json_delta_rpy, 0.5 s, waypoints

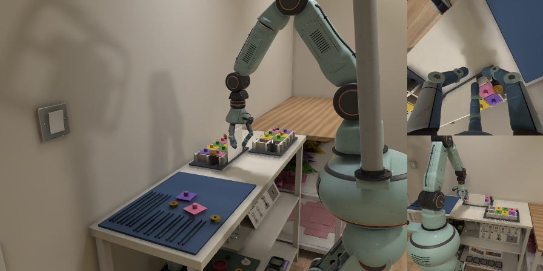R 405 -46 123, 2 0 -100, 91 41 1, 30, tips 0 -23 147, 20 12 146, -20 11 146. Base. Camera -110 1157 537, 47 -84 -28, -88 -48 -4

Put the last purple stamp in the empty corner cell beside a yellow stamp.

{"arm": {"position": {"x": 39.4, "y": 196.7, "z": -17.7}, "rotation": {"roll": 0.4, "pitch": 0.6, "yaw": -0.1}, "thumb": {"thumb_x": 0.0, "thumb_y": -0.1, "thumb_z": 0.0}, "index": {"index_x": 0.0, "index_y": 0.1, "index_z": 0.0}, "middle": {"middle_x": 0.4, "middle_y": -0.6, "middle_z": -0.2}}, "base": {"forward": 0.0, "left": 0.1, "turn_left": 0.0}}
